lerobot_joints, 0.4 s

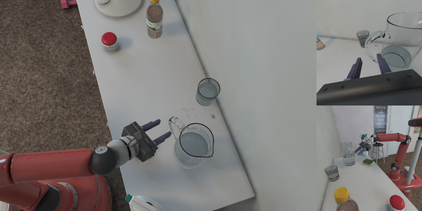R joints 35 -15 36 102 56 40 -61, 536 165 136, 77 46 -43, 56 -82 11, 44. Torso joints 184. Camera 495 -75 996, 4 35 -94, 100 -9 1
{"j1.pos": 35.1, "j2.pos": -15.0, "j3.pos": 35.5, "j4.pos": 102.0, "j5.pos": 55.8, "j6.pos": 39.9, "j7.pos": -61.4, "grip.pos": 40, "t1.pos": 183.9}

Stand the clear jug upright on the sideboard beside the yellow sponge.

{"j1.pos": 33.7, "j2.pos": -19.1, "j3.pos": 29.6, "j4.pos": 105.0, "j5.pos": 59.1, "j6.pos": 44.3, "j7.pos": -64.5, "grip.pos": 40, "t1.pos": 183.9}
